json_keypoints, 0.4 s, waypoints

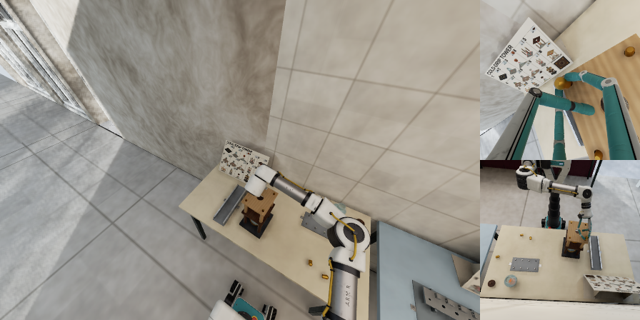R 626 242 353, 63 20 -75, -69 -31 -65, 43, tips 0 53 154, 15 7 200, -13 6 199. Base. Camera 60 39 1147, 60 35 -71, 50 -87 0
{"arm": {"points": [551.0, 218.5, 443.6, 648.0, 252.0, 373.7, 604.4, 232.0, 332.3], "thumb": [0.0, 53.0, 154.3], "index": [15.2, 6.9, 200.0], "middle": [-13.5, 5.5, 199.3]}, "base": [0.0, 0.0, 0.000]}

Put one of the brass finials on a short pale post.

{"arm": {"points": [551.0, 217.9, 431.0, 642.7, 248.9, 356.1, 609.5, 233.7, 324.6], "thumb": [0.0, 52.9, 154.5], "index": [6.6, 5.0, 197.7], "middle": [-4.4, 4.3, 196.6]}, "base": [0.0, -0.1, 0.000]}
